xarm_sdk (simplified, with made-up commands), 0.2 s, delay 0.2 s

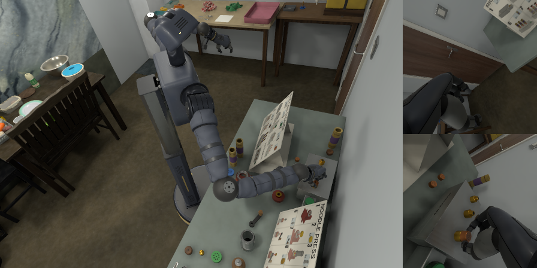R 484 -509 939, 27 -32 -91, 77 64 0, 9, tips 15 30 124, 16 65 125, 7 45 64, -10 42 58, -22 41 52. L 399 399 1172, 22 36 -91, -85 53 0, 32, tips 15 -15 124, 15 -79 126, 6 -43 74, -10 -41 66, -22 -39 59. Base. Camera -28 -922 1963, 8 67 -74, 95 -28 -15
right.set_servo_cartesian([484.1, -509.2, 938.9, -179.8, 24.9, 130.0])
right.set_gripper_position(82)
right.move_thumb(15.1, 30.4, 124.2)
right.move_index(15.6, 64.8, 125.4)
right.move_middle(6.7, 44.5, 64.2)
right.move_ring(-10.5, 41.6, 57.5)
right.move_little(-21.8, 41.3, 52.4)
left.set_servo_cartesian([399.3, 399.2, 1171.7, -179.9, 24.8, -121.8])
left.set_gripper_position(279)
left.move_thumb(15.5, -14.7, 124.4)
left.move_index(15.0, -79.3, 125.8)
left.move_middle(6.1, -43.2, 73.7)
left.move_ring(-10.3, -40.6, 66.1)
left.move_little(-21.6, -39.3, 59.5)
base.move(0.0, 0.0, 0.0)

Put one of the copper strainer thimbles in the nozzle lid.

right.set_servo_cartesian([484.2, -509.2, 939.8, -179.8, 24.8, 130.0])
right.set_gripper_position(132)
right.move_thumb(15.0, 25.9, 124.3)
right.move_index(15.4, 69.0, 125.5)
right.move_middle(6.7, 44.6, 64.2)
right.move_ring(-10.6, 41.7, 57.2)
right.move_little(-21.4, 41.4, 52.5)
left.set_servo_cartesian([399.4, 399.1, 1171.8, -179.9, 24.8, -121.8])
left.set_gripper_position(278)
left.move_thumb(15.8, -14.6, 124.4)
left.move_index(15.0, -79.2, 125.8)
left.move_middle(6.1, -43.3, 73.3)
left.move_ring(-10.3, -40.6, 66.2)
left.move_little(-21.5, -39.5, 59.7)
